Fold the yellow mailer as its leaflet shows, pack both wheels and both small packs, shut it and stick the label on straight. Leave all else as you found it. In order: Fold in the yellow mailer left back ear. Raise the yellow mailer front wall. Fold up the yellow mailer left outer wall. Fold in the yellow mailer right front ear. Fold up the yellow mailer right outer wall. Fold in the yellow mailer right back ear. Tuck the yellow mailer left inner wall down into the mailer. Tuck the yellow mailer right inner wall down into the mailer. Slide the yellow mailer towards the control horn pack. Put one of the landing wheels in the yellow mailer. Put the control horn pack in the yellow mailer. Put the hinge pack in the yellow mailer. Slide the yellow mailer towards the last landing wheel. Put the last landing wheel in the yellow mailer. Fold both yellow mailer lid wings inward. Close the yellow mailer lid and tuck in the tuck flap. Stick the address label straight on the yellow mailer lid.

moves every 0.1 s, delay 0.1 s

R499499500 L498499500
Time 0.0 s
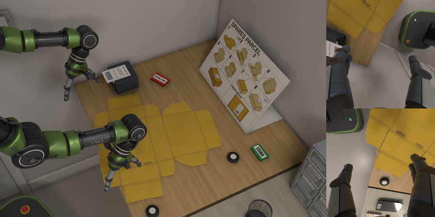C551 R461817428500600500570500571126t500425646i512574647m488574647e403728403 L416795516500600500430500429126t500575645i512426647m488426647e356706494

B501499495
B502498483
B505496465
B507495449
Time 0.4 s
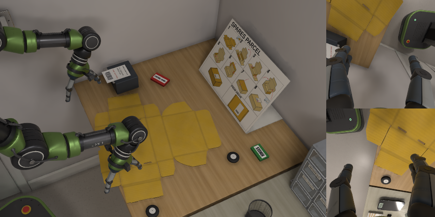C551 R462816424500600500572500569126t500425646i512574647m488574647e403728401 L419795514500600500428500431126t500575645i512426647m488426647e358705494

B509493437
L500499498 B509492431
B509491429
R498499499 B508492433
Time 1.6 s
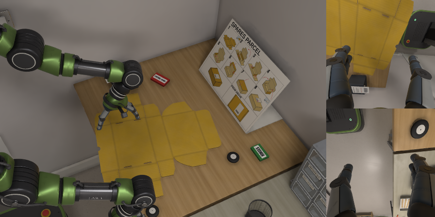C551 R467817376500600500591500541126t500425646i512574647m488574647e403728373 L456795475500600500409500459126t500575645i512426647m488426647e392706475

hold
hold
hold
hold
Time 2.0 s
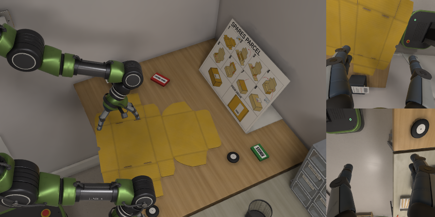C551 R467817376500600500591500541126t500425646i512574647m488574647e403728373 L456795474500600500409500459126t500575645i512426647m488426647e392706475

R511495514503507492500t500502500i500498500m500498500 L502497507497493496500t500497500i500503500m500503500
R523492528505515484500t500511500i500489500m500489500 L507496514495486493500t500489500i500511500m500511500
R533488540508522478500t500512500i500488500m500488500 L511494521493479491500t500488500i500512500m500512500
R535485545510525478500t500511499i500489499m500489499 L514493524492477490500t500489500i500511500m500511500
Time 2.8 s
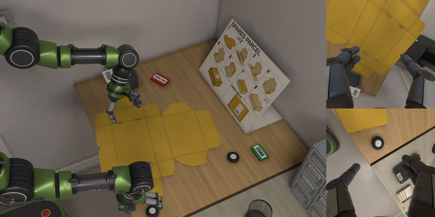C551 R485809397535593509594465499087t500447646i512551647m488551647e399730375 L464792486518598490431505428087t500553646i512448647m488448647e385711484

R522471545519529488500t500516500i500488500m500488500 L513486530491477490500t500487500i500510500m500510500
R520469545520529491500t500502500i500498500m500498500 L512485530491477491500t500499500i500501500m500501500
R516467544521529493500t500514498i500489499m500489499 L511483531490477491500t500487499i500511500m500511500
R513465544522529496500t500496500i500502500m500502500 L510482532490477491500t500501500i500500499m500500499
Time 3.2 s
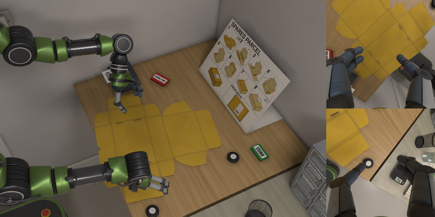C551 R491801410548587513585458466072t500456646i512545647m488545647e397730376 L468788494529595487450504414076t500547646i512453647m488453647e382713488

R508464543524528499500t500496500 L508480533490478491500
R505463543525527501500 L506479533490478491500t500505500i500497500m500497500
R501462541526525504500 L505478533490479491500
R498462541526524506500 L504477533489479491500
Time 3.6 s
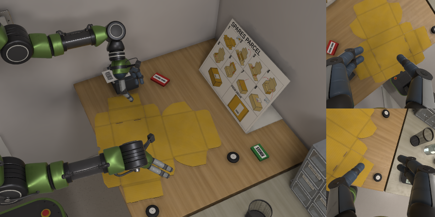C551 R495788425554582519566473430076t500453646i512546647m488546647e394731376 L472781506543589485475496403076t500547646i512454647m488454647e375716494

R495461540526522508500 L503477533489480491500
R492461540527521510500 L501476534489480491500
R490459540527520512500 L500475534489480492500
R489461538526518512500 L498476532490481492500
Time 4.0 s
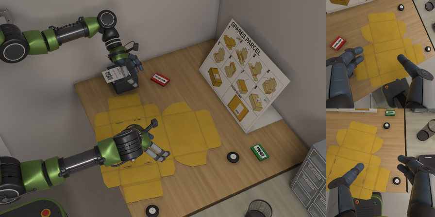C551 R493777437552581528550498413076t500453646i512546647m488546647e392732377 L473774515553584486494487401077t500548646i512454647m488454647e371718496

R491471527520513509500 L498481523493487494500
R494483515 L498489513496493496500
hold
hold
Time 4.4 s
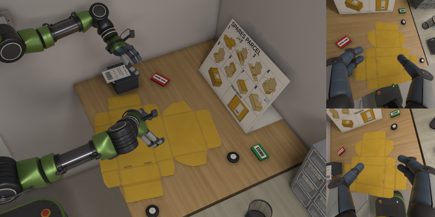C551 R491769446549579537536520409076t500453646i512546647m488546647e390732377 L473769522560579487506479402077t500548646i512454647m488454647e367719498

hold
R499500499
hold
hold
R498499499 L498498499
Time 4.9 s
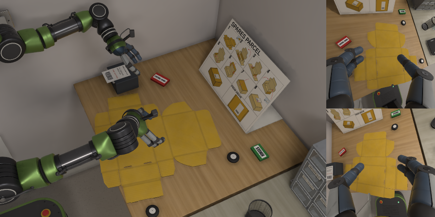C551 R491769446549579538536521409076t500453646i512546647m488546647e389732377 L473769523560579487507479403077t500548646i512454647m488454647e367719498

hold
R498499498
hold
hold
hold
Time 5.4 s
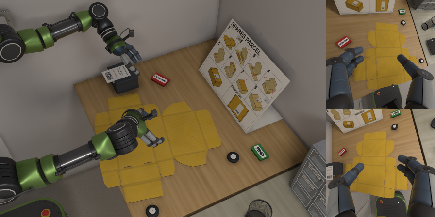C551 R490769446549579538536521409076t500453646i512546647m488546647e389732377 L473769522560579487507479403077t500548646i512454647m488454647e367720498

R499500500
R499502500 L499502499
R499507500e503507501 L499507499e502507501
R499513499e503514501 L499513499e502514501
R499521499e502522501 L499520499e501522501
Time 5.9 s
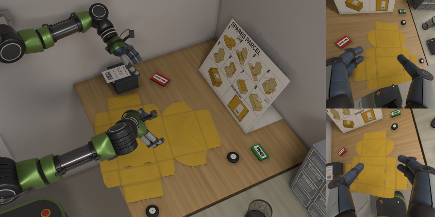C551 R490771446549579538536521409076t500453646i512546647m488546647e389734377 L473771522560579487507479403077t500548646i512454647m488454647e367721498

R499526499e502526501 L499526499e502525501
R499533500e502527501 L499533499e502526501
R499532500e502528501 L499532499e502526501
R499530500e502527501 L499530499e502526501
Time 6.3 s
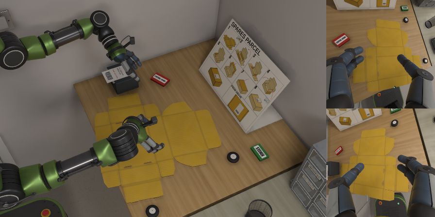C551 R490779446549579538536521409076t500453646i512546647m488546647e389740377 L473779522560579487507479403077t500548646i512454647m488454647e367727498

R499527499500500500500e502527501 L499527500e502526501
R499527499e502527501 L499527499e502526501
R499526499e502527501 L499526500e502527501
R499527499e502528501 L499527499e502527501
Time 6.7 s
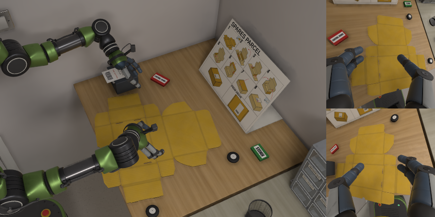C551 R490788446548579538536521409076t500453646i512546647m488546647e389749377 L473788522560579487507479403077t500548646i512454647m488454647e367736498

R499528500e502528501 L499528499e502527501
R499527500e502528501 L499527499e501527501
R499527500e502528501 L499527499e502527501
R499527499e502528501 L499527500e502527501
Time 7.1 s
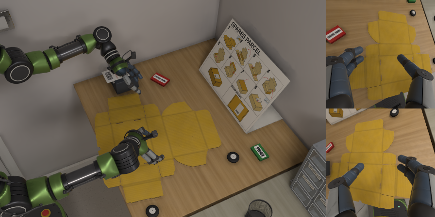C551 R490797446548579537536521409076t500453646i512546647m488546647e389758377 L473797522560579487507479403077t500548646i512454647m488454647e367745498

R499528499e502528501 L499527500e502527501
R499527499e502528501 L499527500e501527501
R499528499e502528501 L499527499e501527501
R500527499e502528501 L499527499e501527501
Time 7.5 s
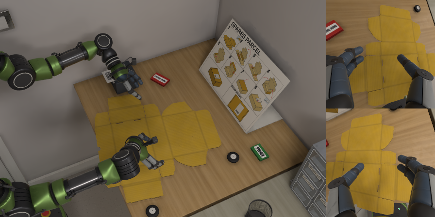C551 R490806446548579538536521409076t500453646i512546647m488546647e389767377 L473806522560579487507479402077t500548646i512454647m488454647e367754498

R500527499e502528501 L499527499e501527501
R500527500e502528501 L499527499e501527501
R499526500e502528501 L499526499e501527501
R499522500e502528501 L499522500e501527500
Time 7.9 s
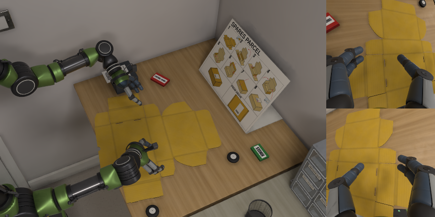C551 R490815446548579538536521409076t500453646i512546647m488546647e389776377 L473815522560579487507479403077t500548646i512454647m488454647e367763498

R499516499e502523501 L499516500e501523500
R499509499e502515501 L499509500e501515501
hold
hold
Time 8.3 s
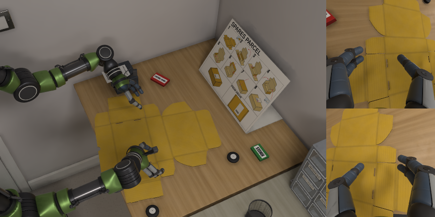C551 R490820446548579538536521409076t500453646i512546647m488546647e389784377 L473820522560579487507479402077t500548646i512454647m488454647e367771498

hold
R509515501 L510515501
R519528503 L520528502
R522535503 L523535502
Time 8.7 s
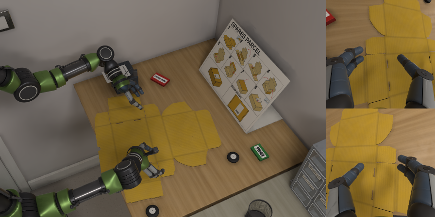C551 R491822446548579538536521409076t500453646i512546647m488546647e390784377 L474822523560579487507479403077t500548646i512454647m488454647e367771499

R519532503 L519531502
R510526501 L510525501
R504519500 L504518501
R500512499 L500511500
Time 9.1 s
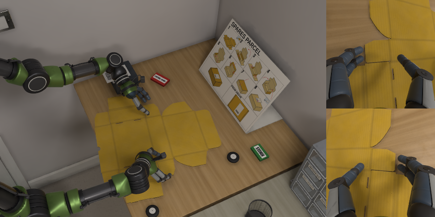C551 R498832447548579538536521409076t500453646i512546647m488546647e396782379 L480833523560579487506479403077t500548646i512454647m488454647e376764503

hold
hold
hold
Rm500502500 Lm500498500
hold
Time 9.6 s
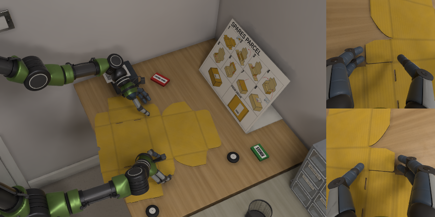C551 R498834447549579537536520409075t500453646i512546647m488545646e397782379 L481834524560579488507480402076t500548646i512454647m488455646e378761504

R495502501 L495502496
R487500502501500501500m500503501 L488500492m500497501
R480498501501499501500 L479499487499499501500m500497501
R476499498501497501500 L470499484499496501500
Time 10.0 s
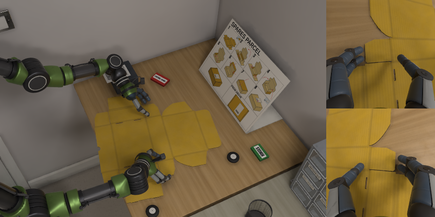C551 R496834447549579537536520409076t500453646i512546647m488547646e396782379 L480834523560579488506480402077t500548646i512454647m488454646e377763503

R477499495501495501500 L464499483499494501500
R480499492501493501500 L462500483499493500500
R482500491500492501500 L462500483499492500500
R484500491500492501500 L463500483499492500500m500501500
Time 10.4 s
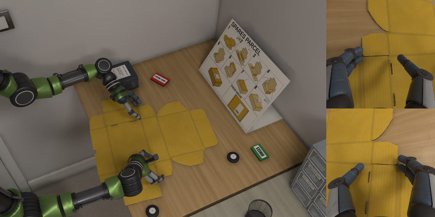C551 R490833446546579540541521411077t500453646i512546647m488548647e391784377 L469833518560579491512480403078t500548646i512454647m488452647e364774495

R484500491500492500500m500499500 L463500483499492500500
R484500491501492500500 L462500483499492500500m500502500
R484500491501492500500 L462500483499492500500
R484500492500492500500 L462500482499491500500
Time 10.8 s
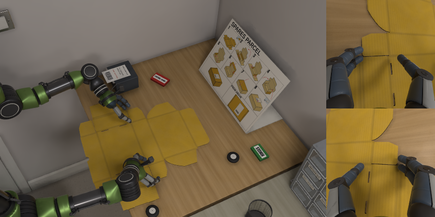C551 R485833443543579544549521415077t500453646i512546647m488547647e388784375 L458833513561579496521480404078t500548646i512454647m488452647e350781486

R486500494500493500500m500499500 L469500485499493500500m500502500
L479499490
R501493498 L493493499
R513480500m500499500 L506480509
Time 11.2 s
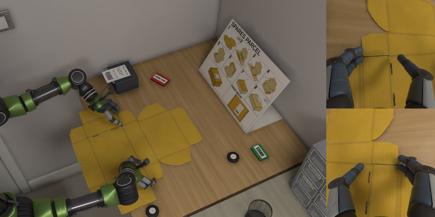C551 R481833441539579547555521419076t500453646i512546647m488547647e387785374 L449833509561579500527479406077t500548646i512454647m488454647e338785479

R519474501 L512475513
L510479510
R507490500 Lm500499500
R501496500
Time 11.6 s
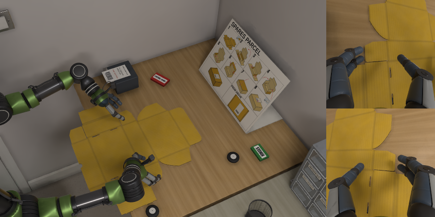C551 R486827442539579547555521419076t500453646i512546647m488546647e390784375 L452827512561580500528479406077t500548646i512454647m488454647e341784481

hold
hold
hold
hold
R500500500 L500500500
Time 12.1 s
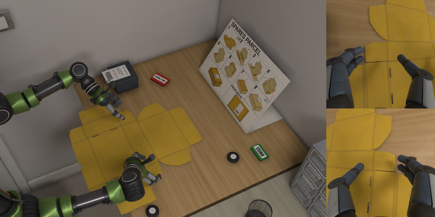C551 R486827442539579547555521419076t500453646i512546647m488546647e391784375 L452827512561579500527479406077t500548646i512454647m488454647e342784481

L501500500
hold
R500499500 L500499500
hold
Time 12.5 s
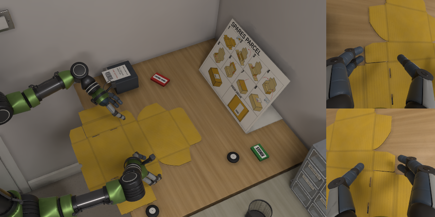C551 R486827442539579547555521419076t500453646i512546647m488546647e391784375 L453827513561579500527479406077t500548646i512454647m488454647e342784481

hold
hold
R477501503494500503500 L499501504494502500500t500496500i500504500m500504500
R455502507489500505500 L500502508488505501500t500489500i500512500m500512500
R436503510484500507500 L500503512483507502500t500488500
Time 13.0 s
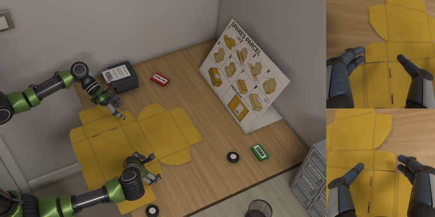C551 R483827442538581545554520418076t500453646i512546647m488546647e391784376 L453827513561579498527477407073t500546646i512455647m488455647e342784481

R430502512482500507500 L500503514482509502500t500493500i500506500m500506500
R428503512482500507500 L499503514481509502500t500491498i500507499m500507499
R428504512482500507500 L500503513481509502500t500497500i500503500m500503500
R430507511483500507500 L500503513481509503500t500491498i500507499m500507499
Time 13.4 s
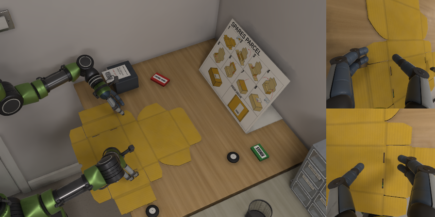C551 R461828446532591528553508416076t500453646i512546647m488546647e379786374 L453828517558578476519459411051t500534645i512466646m488466646e350781490

R436510510484500507500 L500502512483508503500t500481495i500515497m500515497
R454518506489500505500 L500501509488506502500t500501500i500501500m500501500
R473523503493500503500 Lt500507502
R489523500
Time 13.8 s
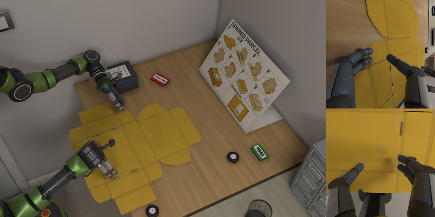C551 R443833448526596513553497415076t500453646i512546647m488546647e372786371 L453829520553574458513444418034t500525643i512474645m488474645e359774501

R496518500
L500499499500500500500
L500499499
hold
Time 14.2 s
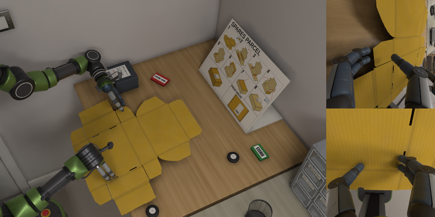C551 R441838448525596511553496415076t500453646i512546647m488546647e371786370 L453829520553573457513443419047t500533646i512469646m488469646e360773503

hold
R500501499 L499499499
hold
Rt500499500 L501499495
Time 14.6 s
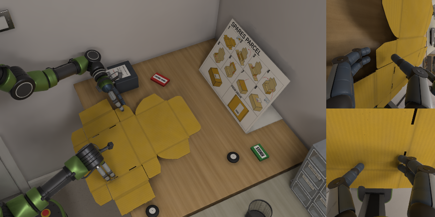C551 R441838448525596511553496415076t500453646i512546647m488547647e371786370 L453829520553573457513443419047t500533646i512469646m488469646e360773503

L505499488
L509499481
L511499476
R500496499m500499500 L510501479
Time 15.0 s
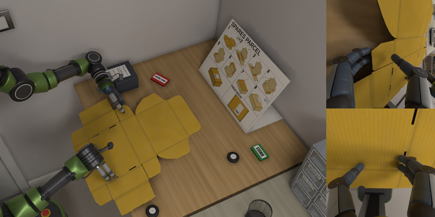C551 R441838448525596511553496415076t500453646i512546647m488546647e371786370 L455829517553573457513443419047t500533646i512469646m488469646e360773501

R501488499 L507506485
R507482502 L504509493
R517481508 L502508498
R528485513 L500505500
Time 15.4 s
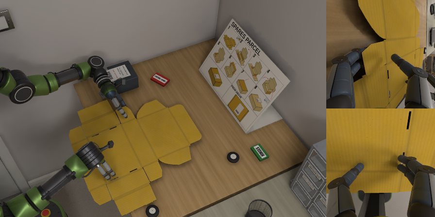C551 R442835449525596511553496415077t500452646i512546647m488546647e372786370 L457831512553573457513443419047t500533646i512468646m488469646e361774499

R538491517m500501500 L500502500
R537500516
R528510512
R515519507
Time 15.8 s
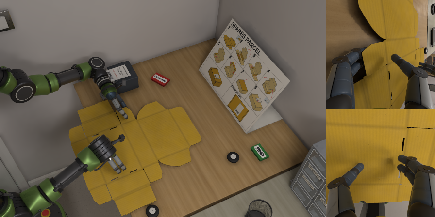C551 R454833454525596511553496415077t500452646i512546647m488546647e382785379 L458832513553573457513443419047t500533646i512468646m488469646e362773500

R506522503
R501519501
R500514499m500499500 Li500501500
hold
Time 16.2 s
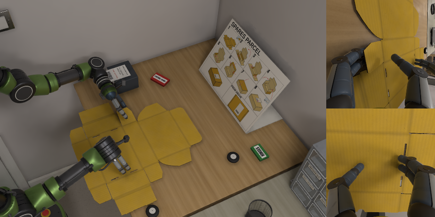C551 R455836455525596512553497415077t500453645i512546647m488548646e384785380 L457832512553573457512443419048t500533646i512467647m488469646e362773500

Rt500500501m500498501 Li500502500
hold
Rm500497502
Li500503500
Rt500499501
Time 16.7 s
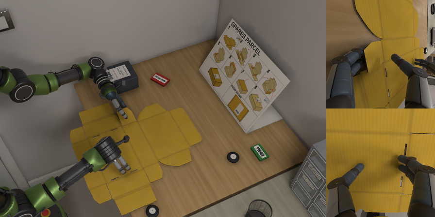C551 R455837455525596512553497415077t500453645i512546647m488548645e384785380 L457832512553573457513443419048t500533646i512467647m488469646e362773500

Rm500496502
L502500500i500503499
hold
Rm500496503
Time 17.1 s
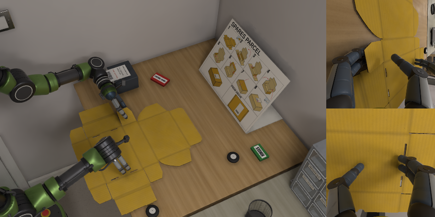C551 R455836455525596512553497415077t500453645i512546647m488548646e384785380 L457832512553573457513443419047t500533646i512468647m488469646e362773500

Rm500495503
hold
R500514499500500500500
L501498498
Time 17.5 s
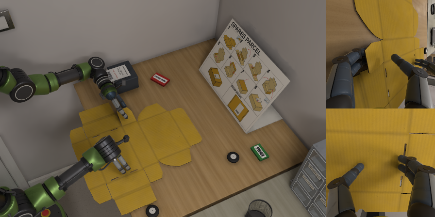C551 R455836455525596511553496415077t500453645i512546647m488547647e384785380 L457832512553573457513443419047t500533646i512469646m488469646e362773500

L504489492502499501500i500501500
Rm500495501 L508479483505498502500
Rt500499501m500494501 L513474474508497504500
L516476467510496505500
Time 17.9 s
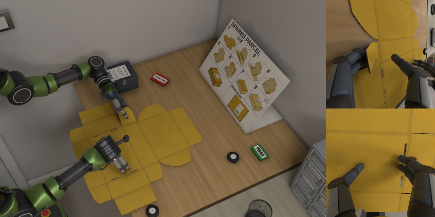C551 R455836455525596511553496415077t500453645i512546647m488548647e384785380 L458828510552575460514446417047t500533646i512468647m488469646e361774498

L519483463512495505500
L520492461512494505500
L520502461510495504500
L519511463507496503500
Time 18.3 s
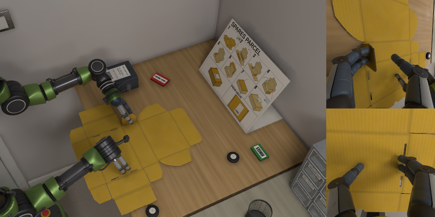C551 R455836455525596512553497415077t500452646i512546647m488547647e384785380 L464823498549582473522458412048t500533646i512469647m488468646e358778489

Rm500494501 L516519468504498502500i500499500m500501500
L513523474i500499500
R500514499 L508519483m500502500
Rm500493502
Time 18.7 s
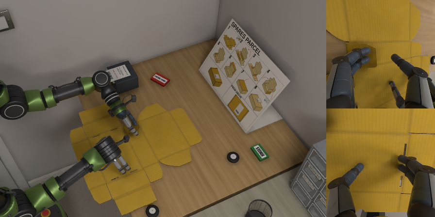C551 R456836455525596512553497415077t500452646i512546647m488547646e384785380 L469829489548585478525463411048t500533646i512469646m488467647e359779484

Rt500500501
L501502500
hold
Rm500493501
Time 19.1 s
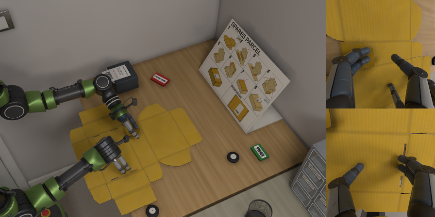C551 R456836455525596512553497415077t500452646i512546647m488547647e384785380 L469830487548585478525463411047t500533646i512469646m488469647e359779484

hold
L497493509499501500500
L489480525498501499500
Rt500501500 L476469533499501497500
L460466530502500493500
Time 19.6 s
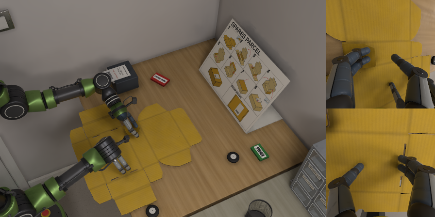C551 R456836455525596512553497415077t500452646i512546647m488546646e384785380 L468828489548585477524462411047t500533646i512469646m488469646e359779484

L446470516506499491500m500499500
L436476501510497489500
L433486486514495488500
L433498474518492488500
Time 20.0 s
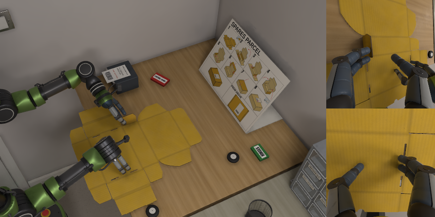C551 R456836455525596512553497415077t500452645i512546647m488547646e384785380 L454818497556581481522464409047t500533646i512469646m488469646e344784481

Rm500492502 L434508466520491489500
Rt500501501 L436513461520490490500
L438516459518490492500
L440518457516490494500
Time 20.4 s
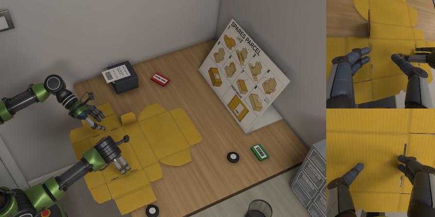C551 R456836455525596512553496415077t500452645i512546647m488547646e384785380 L433819488566575503527480406047t500533646i512469646m488468646e315786465

L442520456513491497500
Rt500502501m500492501 L445522454510492500500
L450524456508493501500
L458526461506494501500
